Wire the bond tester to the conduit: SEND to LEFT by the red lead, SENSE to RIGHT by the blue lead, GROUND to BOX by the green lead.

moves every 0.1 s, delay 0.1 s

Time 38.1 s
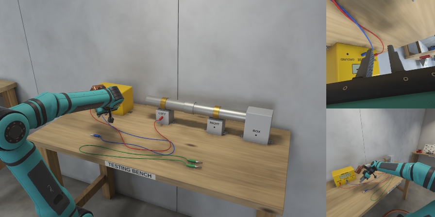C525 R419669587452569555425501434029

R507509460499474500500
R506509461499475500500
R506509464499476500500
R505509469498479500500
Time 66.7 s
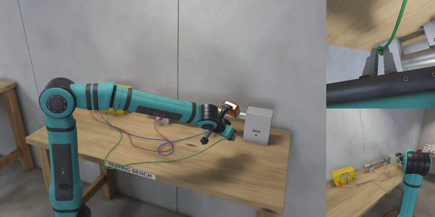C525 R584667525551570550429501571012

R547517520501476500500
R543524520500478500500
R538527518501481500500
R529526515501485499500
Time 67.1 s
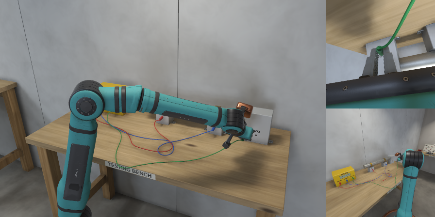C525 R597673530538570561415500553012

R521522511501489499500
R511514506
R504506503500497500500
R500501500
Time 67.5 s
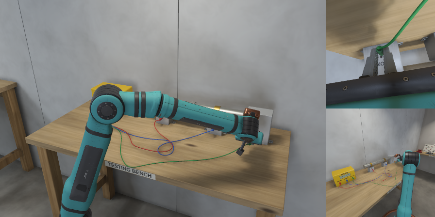C525 R604680534531569566409500542012

hold
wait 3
R499497499
hold
hold
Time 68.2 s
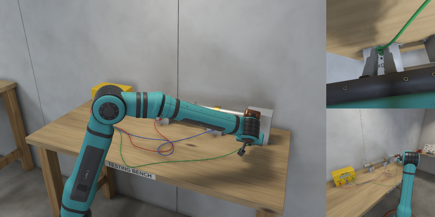C525 R604680534530569566409500542012

hold
hold
R506499505
R512499511501499500500
R515500515
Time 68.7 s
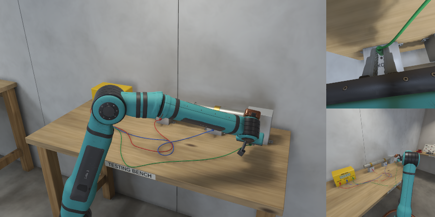C525 R605680535530569566409500542012

R514499515
R510499514
R508497513
R506498512
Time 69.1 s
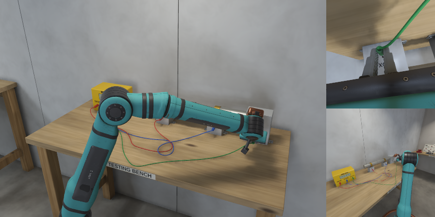C525 R609680540529569566409500541012

R505498512
R505498513
R506498514
R506499515
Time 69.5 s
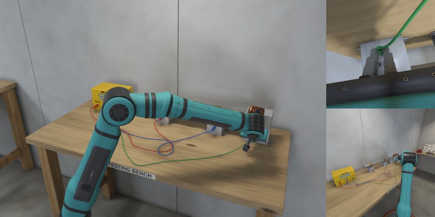C525 R611680544529569566409500541012

R506499515
R507499515501500499500
R507499515
R506499513
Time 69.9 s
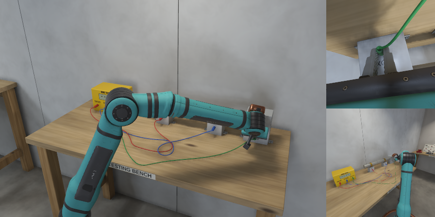C525 R613680548529569566408500540012

hold
hold
R501499502
R499499497
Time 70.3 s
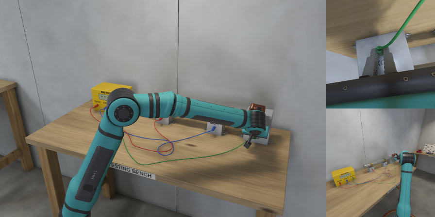C525 R614680549529569566408500540012

R498499497
hold
hold
R498498499
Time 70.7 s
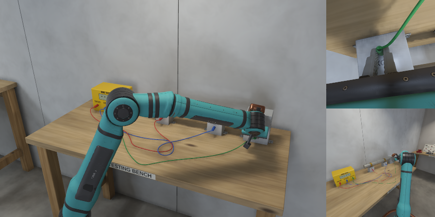C525 R614680549530568567409500541012

hold
hold
R498498498500500500517
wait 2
R499498499
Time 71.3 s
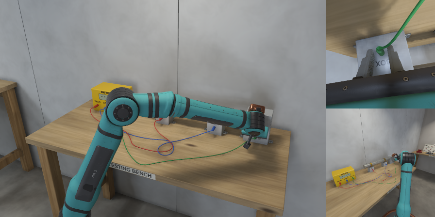C525 R613680549530568567409500541029

R498493497500499500505
R496484493
R491471488500500500508
R485458483
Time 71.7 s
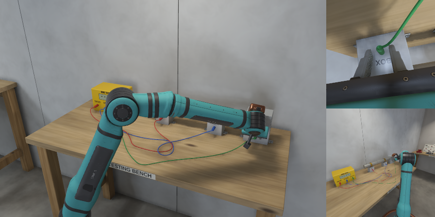C525 R613678548529568567408500540042

R475451483498500501509
R463450485496500502500
R453452489495500502509
R447454492494500502500
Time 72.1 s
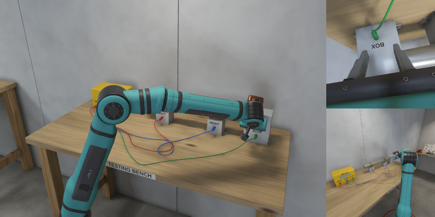C525 R605664543529570565409500540060

R445455493494500503509
R445456494494500503500
R445456494494500503508
R445456494494500503500
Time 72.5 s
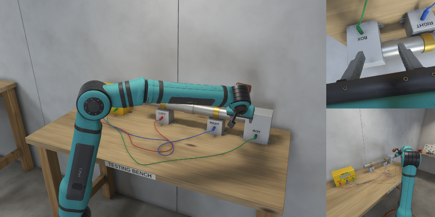C525 R585648540527576560409500541077

R445456494494500503509
R445456494494500503500
R445456494494500503509
R444456494494500503500
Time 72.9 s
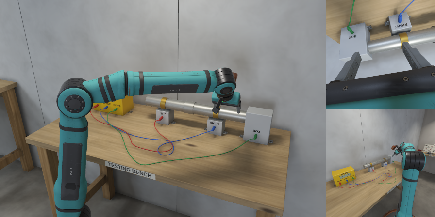C525 R570636539525580555409500541095

R446457494494500503508
R448458494494500503500
R453462495495500502504
R460468495496500502500
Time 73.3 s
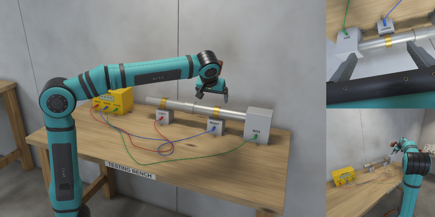C525 R553622537522584549409500541108

R468475496497500502500
R476482497
R485488498498500501500
R491493498
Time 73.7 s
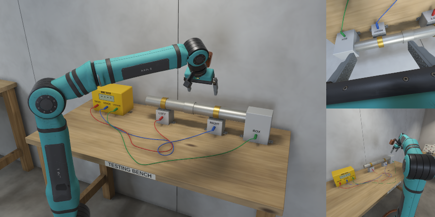C525 R543614536521586546409500541107

R496496499
hold
hold
hold
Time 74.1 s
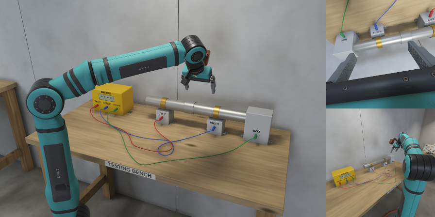C525 R542613536521587545409500541107

hold
hold
hold
hold
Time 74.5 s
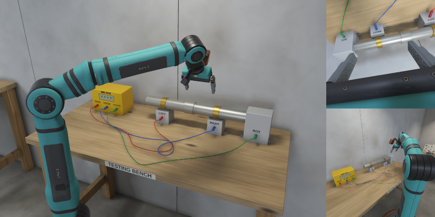C525 R542613536521587545409500541107

hold
hold
hold
hold
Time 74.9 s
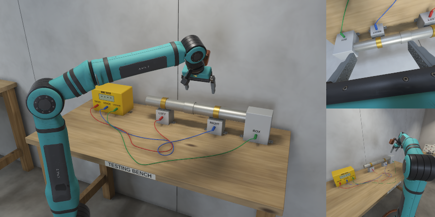C525 R542613536521587545409500541107

done
